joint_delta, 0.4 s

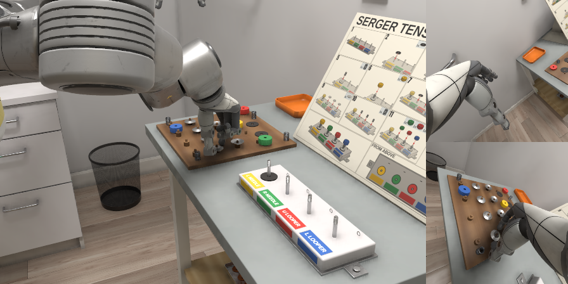R joints 90 66 -100 129 57 -36 48, 569 -105 838, 0 0 -100, 63 78 0, 20, tips 16 26 123, 17 76 123, 7 47 80, -11 44 71. L joints 62 77 -23 123 79 -98 55, 584 339 1087, 0 0 -100, -100 0 0, 104, tips 9 10 133, 25 -112 135, 6 -113 135, -11 -113 131. Torso joints 572. Base. Camera 381 -900 1222, 20 89 -41, 97 -24 -4

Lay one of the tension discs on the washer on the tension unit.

R499499501501497499503492t501505500i501495500m500500500r500500500 B500500500
